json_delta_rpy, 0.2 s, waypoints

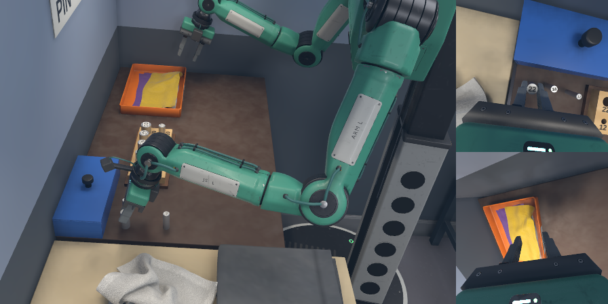R 634 -301 125, 31 6 -95, -93 -18 -31, 45. L 604 430 45, 37 6 -93, 19 -98 1, 21. Base. Camera 272 1252 899, 9 -80 -60, -98 -18 8

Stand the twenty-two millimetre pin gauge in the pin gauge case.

{"right": {"position": {"x": -0.2, "y": -0.3, "z": 0.1}, "rotation": {"roll": 0.1, "pitch": 0.0, "yaw": 0.0}}, "left": {"position": {"x": -0.7, "y": -1.1, "z": 7.7}, "rotation": {"roll": 0.6, "pitch": -0.3, "yaw": -0.5}, "grip": 0.10}, "base": {"forward": -0.1, "left": 0.1, "turn_left": 0.0}}
